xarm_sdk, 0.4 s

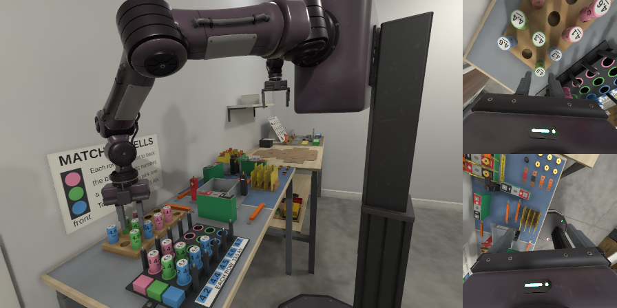R 380 -319 404, 0 0 -100, -82 -57 0, 110. L 466 455 99, 0 0 -100, -62 -79 0, 35. Base. Camera -94 710 407, 59 -78 -22, -80 -59 -5
right.set_servo_cartesian([380.3, -319.2, 404.2, 179.8, 0.1, -55.0])
right.set_gripper_position(850)
left.set_servo_cartesian([466.4, 455.1, 99.0, -179.9, 0.2, -38.2])
left.set_gripper_position(269)
base.move(0.0, 0.0, 0.0)

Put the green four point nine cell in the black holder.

right.set_servo_cartesian([380.8, -319.2, 404.0, 179.7, 0.1, -55.0])
left.set_servo_cartesian([468.0, 453.8, 73.0, -179.9, 0.2, -38.2])
base.move(0.0, -0.1, 0.0)
